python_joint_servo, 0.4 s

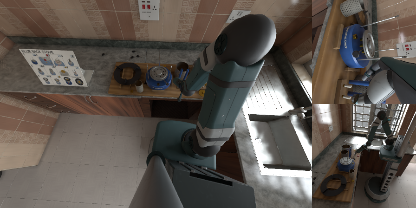R joints -15 26 145 -39 -48, 475 94 150, 43 -35 -83, 63 78 0, 25, tips 15 19 125, 15 75 125, 6 44 74. Torso joints 784. Base. Head 12 67. Camera -3 185 831, 38 8 -92, 20 -98 0
arm.servo_j([-0.258, 0.453, 2.533, -0.684, -0.840])
arm.gripper.move(0.025)
arm.move_thumb(0.015, 0.019, 0.125)
arm.move_index(0.015, 0.075, 0.125)
arm.move_middle(0.006, 0.044, 0.074)
torso.move(0.784)
base.move(0.000, 0.000, 0.000)
head.move(0.205, 1.172)

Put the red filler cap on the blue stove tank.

arm.servo_j([-0.113, 0.669, 2.516, -0.892, -0.895])
arm.move_middle(0.006, 0.043, 0.075)
